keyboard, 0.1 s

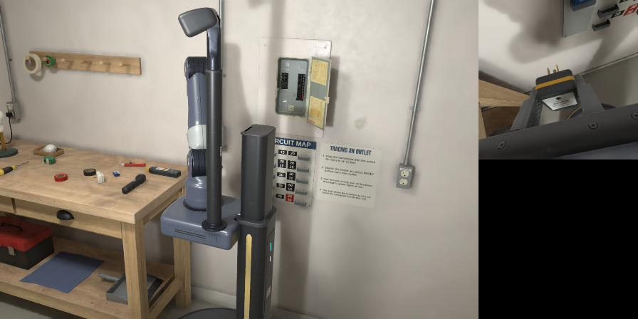R -101 705 1865, 38 79 48, 88 -15 -44, 45. Base. Camera 806, 1 34 94, 100 -2 0

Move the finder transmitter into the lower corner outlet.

> d1 f1 s1 x9
